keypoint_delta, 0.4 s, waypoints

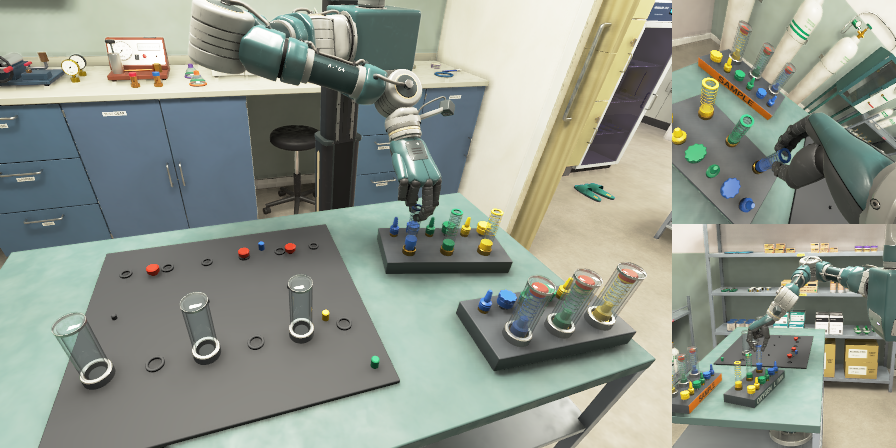R 173 364 583, 3 100 -2, 30 -3 -95, 13, tips 16 30 124, 24 58 125, 7 59 125, -10 42 56, -22 42 51. Base. Camera 501, 2 57 82, 100 -4 0

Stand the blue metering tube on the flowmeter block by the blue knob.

R502514500500499487492501513t503520493i498491496m499491496r500501500l501500500 B500500500
